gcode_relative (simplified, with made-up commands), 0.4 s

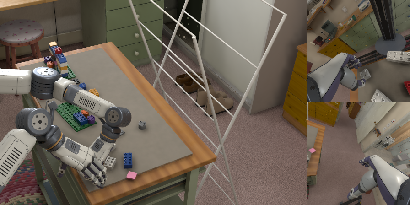R 615 -107 295, 0 0 -100, 100 0 0, 96, tips 15 -12 123, 21 106 124, 4 106 125, -13 107 122, -28 104 102. L 591 139 56, 0 0 -100, 65 76 0, 41, tips 15 -19 124, 24 -75 126, 6 -75 126, -10 -40 66, -21 -39 59. Base. Camera 855 -947 1214, -5 79 -61, 100 9 4

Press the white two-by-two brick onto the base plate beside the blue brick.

T2 G91 G1 X0.1 Y1.6 Z-18.8 A0.0 B0.0 C0.0 S39.7
T2 M100 (thumb) 0.0 -2.6 0.0
T2 M100 (index) 0.0 3.0 0.0
T2 M100 (middle) 0.0 2.6 0.0
